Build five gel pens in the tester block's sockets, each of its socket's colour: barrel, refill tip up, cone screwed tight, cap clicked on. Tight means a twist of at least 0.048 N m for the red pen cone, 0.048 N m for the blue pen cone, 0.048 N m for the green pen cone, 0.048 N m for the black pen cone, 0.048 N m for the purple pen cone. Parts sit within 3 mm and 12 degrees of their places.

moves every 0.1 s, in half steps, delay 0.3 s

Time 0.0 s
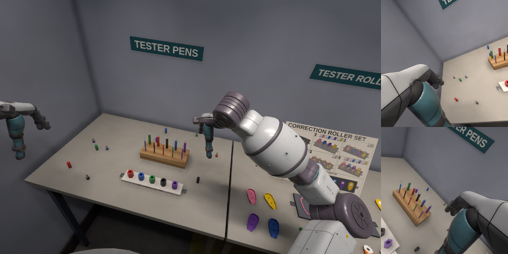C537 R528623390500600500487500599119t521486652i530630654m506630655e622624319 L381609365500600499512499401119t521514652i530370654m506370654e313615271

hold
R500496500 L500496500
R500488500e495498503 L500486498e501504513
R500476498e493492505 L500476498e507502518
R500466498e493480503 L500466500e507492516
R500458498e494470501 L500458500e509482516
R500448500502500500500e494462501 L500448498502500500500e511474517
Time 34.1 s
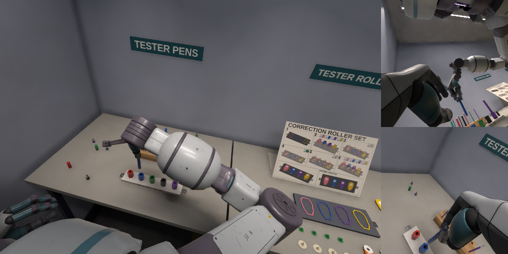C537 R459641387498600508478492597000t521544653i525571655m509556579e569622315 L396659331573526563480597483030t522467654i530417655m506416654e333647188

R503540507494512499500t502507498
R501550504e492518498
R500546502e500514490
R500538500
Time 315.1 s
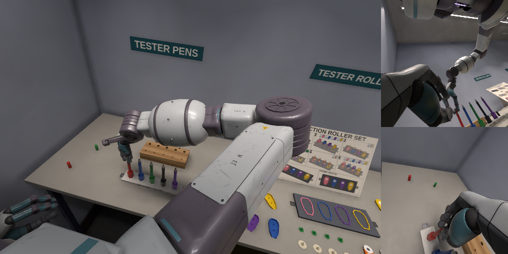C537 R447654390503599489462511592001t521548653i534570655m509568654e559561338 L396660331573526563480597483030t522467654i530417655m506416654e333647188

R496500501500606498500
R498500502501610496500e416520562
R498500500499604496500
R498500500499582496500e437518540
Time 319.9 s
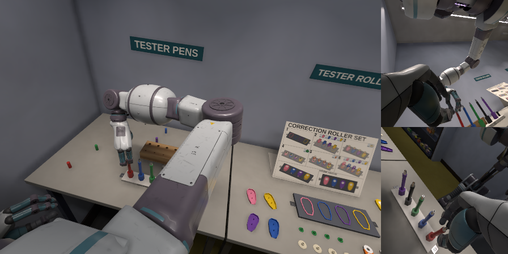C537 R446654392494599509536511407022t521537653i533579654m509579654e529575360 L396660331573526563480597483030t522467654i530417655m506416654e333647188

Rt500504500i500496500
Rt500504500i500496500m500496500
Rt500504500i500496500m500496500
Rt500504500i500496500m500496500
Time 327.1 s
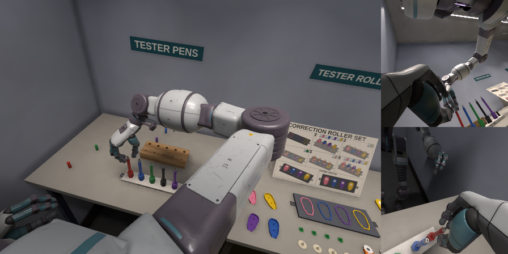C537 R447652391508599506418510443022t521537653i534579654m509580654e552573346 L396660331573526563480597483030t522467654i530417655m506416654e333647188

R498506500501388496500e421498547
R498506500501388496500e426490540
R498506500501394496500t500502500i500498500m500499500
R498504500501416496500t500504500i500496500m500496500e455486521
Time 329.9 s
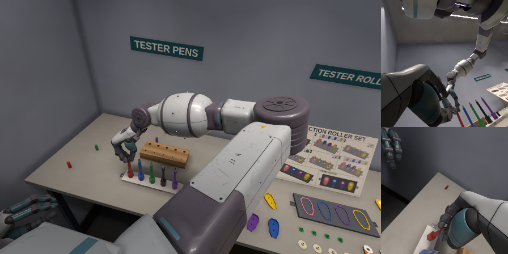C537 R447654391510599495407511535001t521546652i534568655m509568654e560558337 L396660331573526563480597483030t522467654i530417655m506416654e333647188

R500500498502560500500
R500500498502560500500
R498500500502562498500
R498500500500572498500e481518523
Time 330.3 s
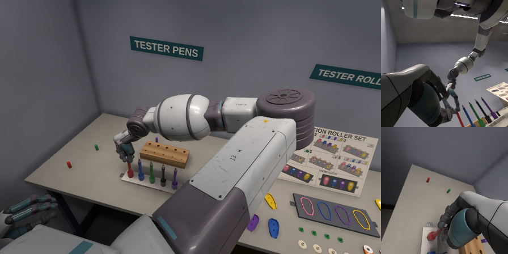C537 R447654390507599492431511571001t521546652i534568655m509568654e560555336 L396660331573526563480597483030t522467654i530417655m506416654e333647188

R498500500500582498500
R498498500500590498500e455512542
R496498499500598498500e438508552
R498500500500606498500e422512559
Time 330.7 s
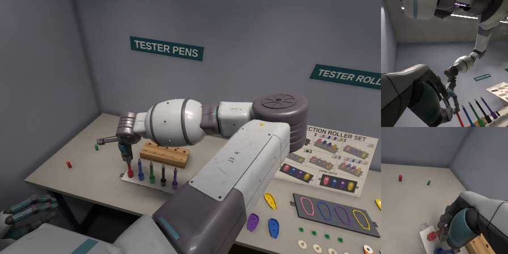C537 R447654390501599489477511597001t521546652i534568655m509568654e557560340 L396660331573526563480597483030t522467654i530417655m506416654e333647188

R498502500499610496500
R496502499499602496500e419522555
R498502500499582496500
R498500500499556496500
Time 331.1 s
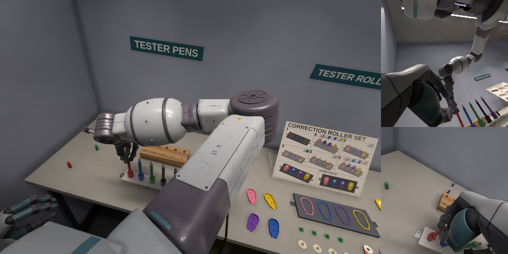C537 R446654391493599491552512585001t519547652i534568655m509568654e544564351 L396659331573526563480597483030t522467654i530417655m506416654e333647188

R498502498498528498500t505514495
hold
hold
R500500500498476500500t506512497i498495498e508486493
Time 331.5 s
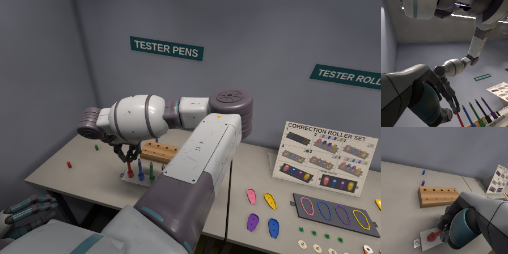C537 R446654391490599495583511554000t517547652i534566654m509569654e535568357 L396660331573526563480597483030t522467654i530417655m506416654e333647188

R500500500498452500500t502505499i499498499m500497499
R500500498500446500500t499500500i500500499m500501500
R500500498500450500500t499500500i500500499
R502500498502468500500i500500499m500501500e524488484
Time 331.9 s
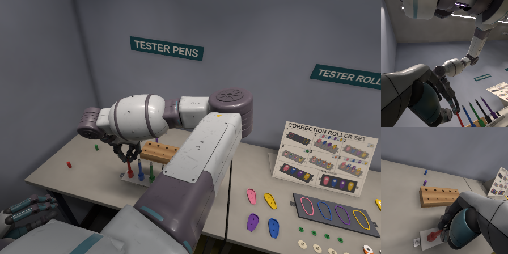C537 R446654391492599492573511568001t518546652i534567655m509569654e537565355 L396660331573526563480597483030t522467654i530417655m506416654e333647188

Rt501499499i500501500m500501500
Rt501498499i500502500m500503500
Rt501493500i500507500m500507500
Rt502491501i499512500m500510500
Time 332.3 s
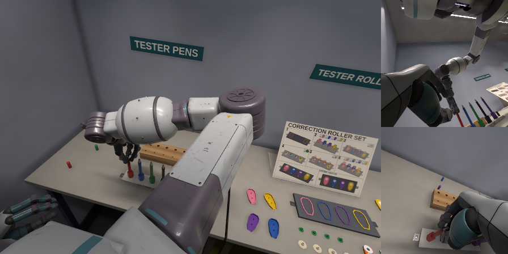C537 R446654390495599491554510584004t517545652i534569654m509571655e542563352 L396660331573526563480597483030t522467654i530417655m506416654e333647188

R500500500t503494501i499511500m501510500
Ri499506500m501504500
R500500500498496500500i500500501m500499500
R500500500498476500500i500498500
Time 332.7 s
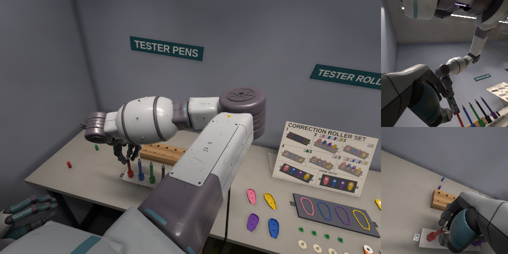C537 R446654390494599492554510583022t519538652i534580654m509580654e542563352 L396660331573526563480597483030t522467654i530417655m506416654e333647188

R500500500500456500500m500498500
R502500500502446502500t501500501e541490470
R502500500500448502500
R502498498500468500500
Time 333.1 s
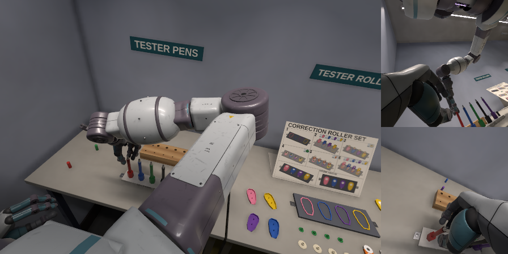C537 R446654390496599490539511591022t520537653i534580654m509580654e545563350 L396660331573526563480597483030t522467654i530417655m506416654e333647188

R500500500
hold
R500500502500500502500
hold
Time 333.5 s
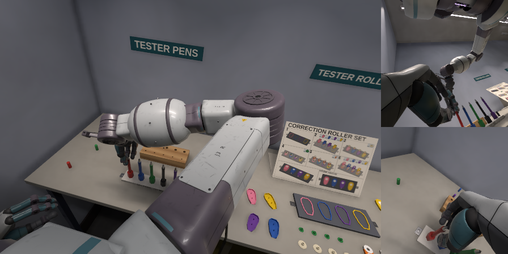C537 R446654390499599489516511598022t521537654i534580654m509579654e550561346 L396660331573526563480597483030t522467654i530417655m506416654e333647188

hold
R500474500
R498450500e502466492
R500440500e504460489
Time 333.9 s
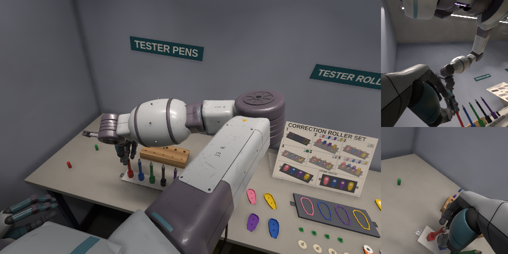C537 R446654390498599489516511598022t521537654i534580654m509579654e550562346 L396660331573526563480597483030t522467654i530417655m506416654e333647188

R500450498e502468490
R500470500
hold
hold
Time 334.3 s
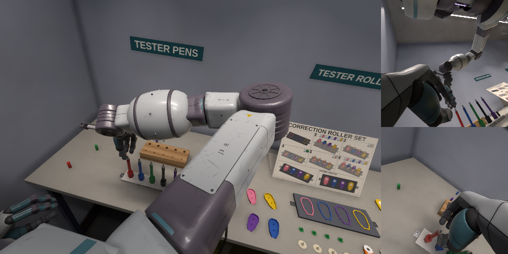C537 R446643390498599489516511598022t521537654i534580654m509579654e551555344 L396659331573526563480597483030t522467654i530417655m506416654e333647188

R500500500
hold
Rt500494501i500507502m499496497
Rt500479503i497524504m498482483
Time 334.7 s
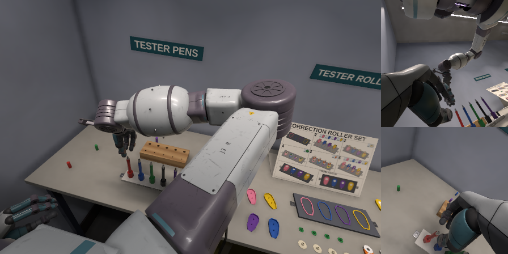C537 R446642390498599489516511598022t521537654i534580654m509579654e551554343 L396660331573526563480597483030t522467654i530417655m506416654e333647188

Rt500464501i495535502m498475461
Rt500460498i491537497m500484452
Rt500469496i493527495m501496462
Ri493514496m501500480
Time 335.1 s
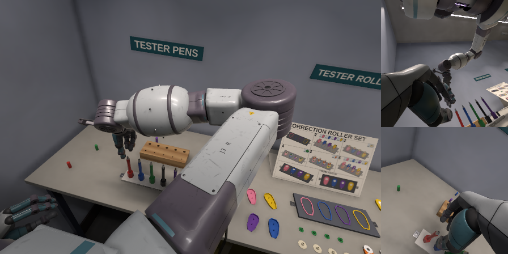C537 R446641390498599489516511598044t521517656i531603658m507560634e551554343 L396660331573526563480597483030t522467654i530417655m506416654e333647188

Rm501499491
hold
hold
hold
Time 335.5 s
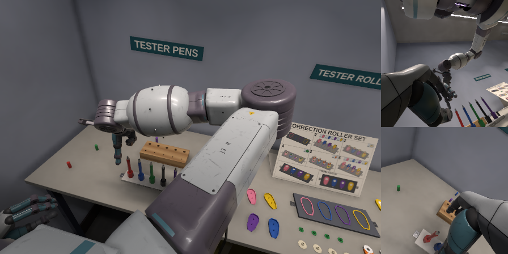C537 R446642390498599489516511598085t521487652i522629653m508555595e551554343 L396660331573526563480597483030t522467654i530417655m506416654e333647188

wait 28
R498480502t500507502i500499501
R491462502t500510502i500496502
R471468504t500513501i500493501
R446492505502498500500t500512500i500490501e455490531
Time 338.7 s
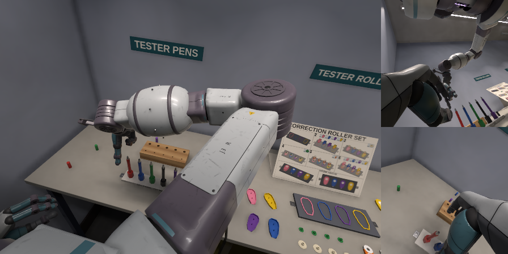C537 R446640390498599489516511598083t521488652i521629653m509554593e551553343 L396660331573526563480597483030t522467654i530417655m506416654e333647188

R420512512504498499500t500510499i500490500e428500550
R401522514506498499500t500509500i500492499e408510560
R389530514508496500500t500510500i500492499e395516562
R389530512509494498500t500511500i500491500e392522557
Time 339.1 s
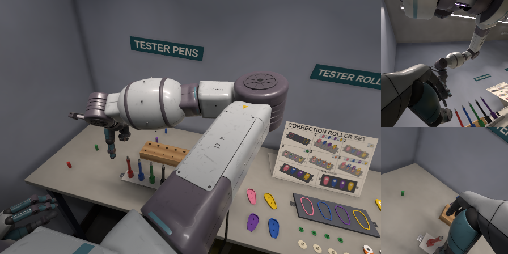C537 R435637392498600491515509598061t521504653i522616655m509554593e542551350 L396659331573526563480597483030t522467654i530417655m506416654e333647188

R389528512511494498500t500511500i500490500e396520550
R389530512512494500500t500510500i500489500e393524543
R391530512512494500500t500509500i500489500e390526536
R391530512512494500500t500508500i500489500e396524529
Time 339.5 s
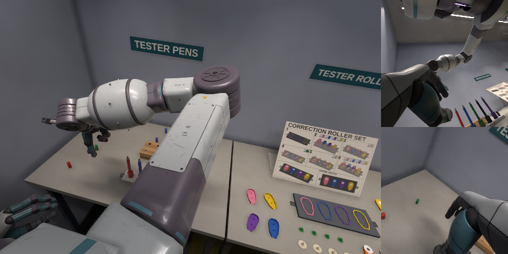C537 R411643395500600497511503599043t521516653i522605654m509554593e518555362 L396660331573526563480597483030t522467654i530417655m506416654e333647188

R389530514510494500500t500508500i500489500e397546525
R391530512510494500500t500508500i501489500e412596522
R406534511t500504500i501493500e434624515
R426534511506498501500t501502499m500500499e448618505
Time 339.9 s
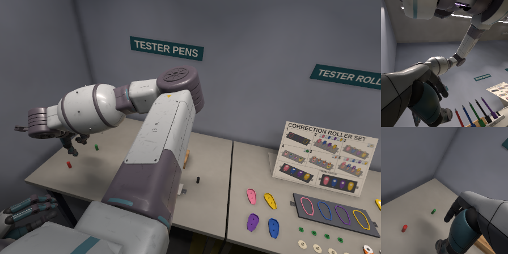C537 R387650398501600504507496600026t521527653i522591655m509554593e495562369 L396659331573526563480597483030t522467654i530417655m506416654e333647188

R455538509t500499500m499500500e470598498
R481542502t500502500i500497500e491584494
R498526502i500497500e501550494
R502510500t500501500i500499500
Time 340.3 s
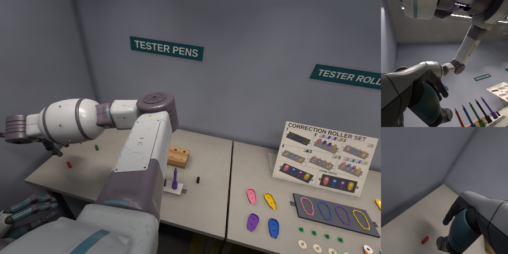C537 R370658401501600507505493600018t521531653i523585655m509554593e482586371 L396660331573526563480597483030t522467654i530417655m506416654e333647188

Rt501507499i501493499m501500498
Rt500501500i500499500m501500500
R500504500t500501500i500499500
R499524504t500506499i501495499m500500498e504546493
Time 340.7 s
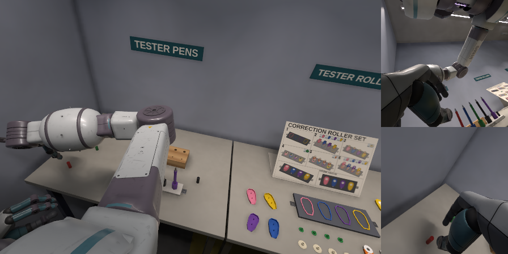C537 R370661401500600508505492600014t522534653i523582654m508554593e482592370 L396660331573526563480597483030t522467654i530417655m506416654e333647188

R498548508t499500500i499500500m499500500e504594482
R499574506i499502501e504626472
R499584504i499504501m500500502e502634462
R500572500e502614462
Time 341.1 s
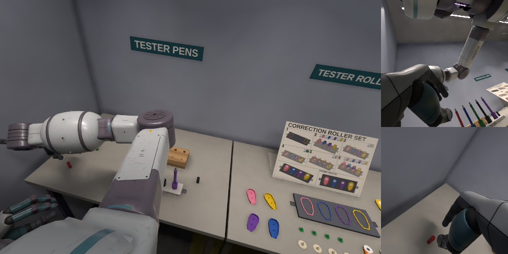C537 R369666401500600508505492600007t522538652i524577654m509554591e483602368 L396660331573526563480597483030t522467654i530417655m506416654e333647188

R500546500e501578467
R500522500e500540482
R500508500
hold
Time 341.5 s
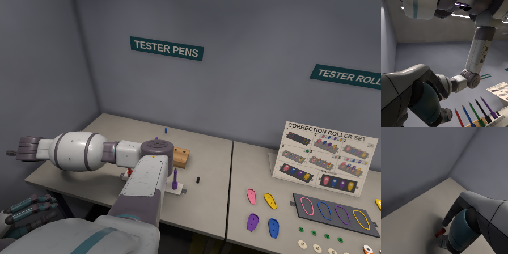C537 R369681402500600508505492600012t521535653i523581655m509554593e483626361 L396659331573526563480597483030t522467654i530417655m506416654e333647188

hold
Rt500501500i500498500
Rt500504500i500495500
hold
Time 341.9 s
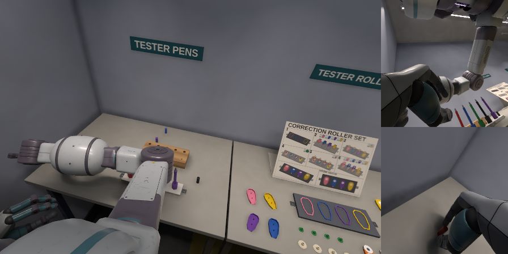C537 R369682402500600508505492600012t521535653i523581655m509554593e483627360 L396660331573526563480597483030t522467654i530417655m506416654e333647188

Rt500504500i501494500
Rt500503500i501494500
Rt500503500i501495500
Rt500503500i501494500
Rt500501500i500498499
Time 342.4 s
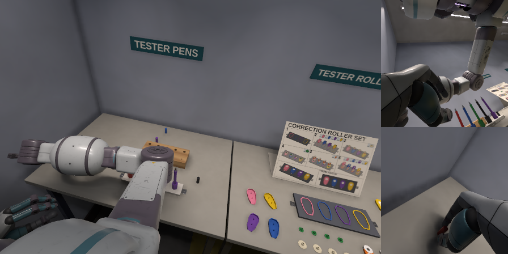C537 R369682402500600508505492600005t521540653i524575655m509554593e483627360 L396660331573526563480597483030t522467654i530417655m506416654e333647188

Rt501504499i501495498m500500497
Rt501506498i501494497m500499496
R500496500i501494498
R502476500t501507498i501493498m500500496
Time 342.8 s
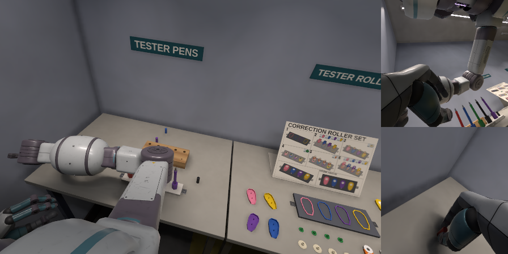C537 R369681402500600508505492600002t521540653i524572655m509554593e483627360 L396660331573526563480597483030t522467654i530417655m506416654e333647188

R508456500m500500496
R532444494500498500500m500500496e535472509
R559442492500496500500m500500496e564470507
R584444491500492500500e590470500
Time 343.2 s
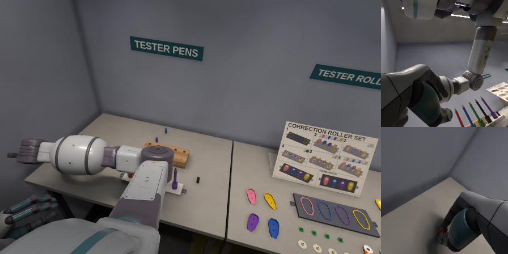C537 R370678402500600509505491600001t522541653i525571655m509554588e484626361 L396660331573526563480597483030t522467654i530417655m506416654e333647188

R599448488498490500500m500500496e606470493
R603446487498488500500e613466487
R601446484498486500500m500501497e616464481
R601446484498482500500e618462473
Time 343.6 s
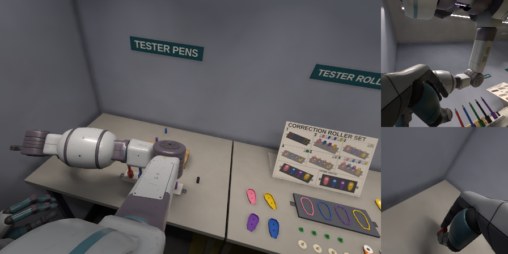C537 R383666400500600509500491600001t522541653i525571655m509554583e502619361 L396660331573526563480597483030t522467654i530417655m506416654e333647188

R603444487498482500500e620460466
R603444487498482500500m500501499e617458457
R603446487500482500500e615456448
R603446487500484500500e612456442
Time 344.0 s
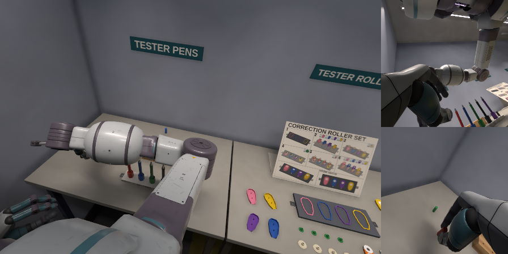C537 R405654397499600509489491599001t522541653i525571655m509555580e527611355 L396660331573526563480597483030t522467654i530417655m506416654e333647188

R603446487498486500500e605458436
R599446486498490500500e596460432
R593452487498492500500e586462432
R571472490498494500500e565474442
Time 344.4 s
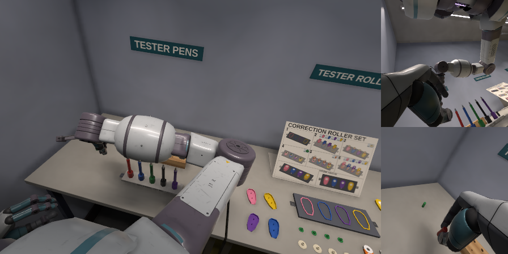C537 R427642394497600509476490597002t522541653i525571655m509556579e552602343 L396660331573526563480597483030t522467654i530417655m506416654e333647188

R550496494498496500500
R527518497
R508534500
R500526500
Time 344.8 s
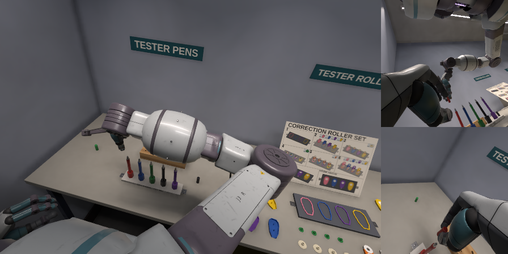C537 R445634391497600509471491595002t522541653i525571655m509556579e566596330 L396659331573526563480597483030t522467654i530417655m506416654e333647188

hold
hold
R495512503498500498500
R492528507496500497500
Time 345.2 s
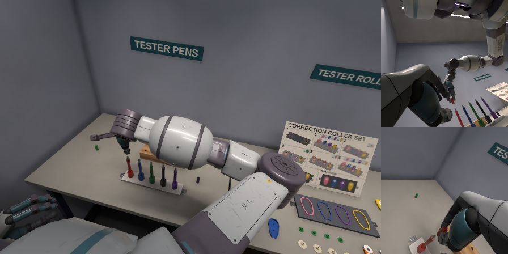C537 R447638391497600508471492595002t522541653i525571655m509556579e567599328 L396660331573526563480597483030t522467654i530417655m506416654e333647188

R494534507
R497530504e498510502
R500526498
R500522498500500500500
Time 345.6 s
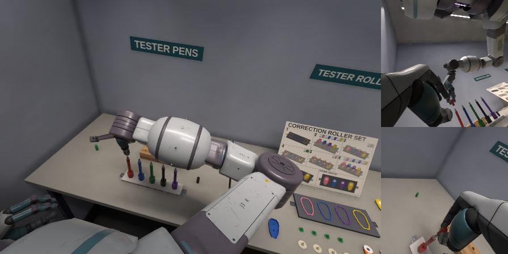C537 R446642391498600506470493595002t522541653i525571655m509556579e566602329 L396660331573526563480597483030t522467654i530417655m506416654e333647188

R500514498
hold
hold
hold
